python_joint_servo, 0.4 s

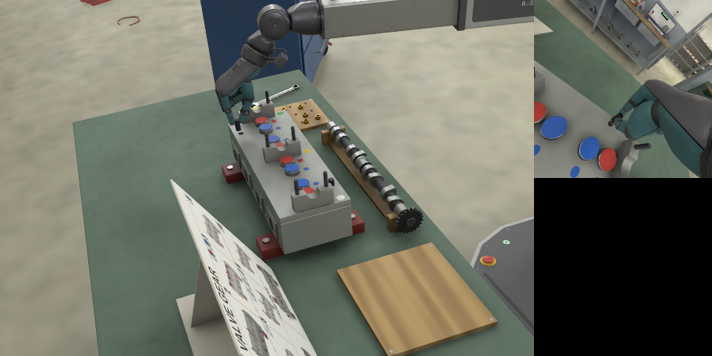R joints 12 92 272 9 -56 -15, 897 -145 129, 1 0 -100, 100 0 1, 0, tips 15 41 121, 16 62 122, 7 33 71, -8 29 64, -17 31 57. Torso joints 626. Base. Camera 1156 1193 850, -19 -82 -55, -95 29 -12
arm.servo_j([0.216, 1.607, 0.272, 0.164, -0.969, -0.263])
arm.gripper.move(0.000)
arm.move_thumb(0.015, 0.041, 0.121)
arm.move_index(0.016, 0.062, 0.122)
arm.move_middle(0.007, 0.033, 0.071)
arm.move_ring(-0.008, 0.029, 0.064)
arm.move_little(-0.017, 0.031, 0.057)
torso.move(0.626)
base.move(0.000, 0.000, 0.000)

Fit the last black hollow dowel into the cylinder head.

arm.servo_j([0.226, 1.588, 0.263, 0.192, -0.930, -0.282])
arm.move_thumb(0.017, 0.053, 0.116)
arm.move_index(0.018, 0.051, 0.119)
arm.move_middle(0.007, 0.032, 0.071)
arm.move_little(-0.016, 0.031, 0.058)
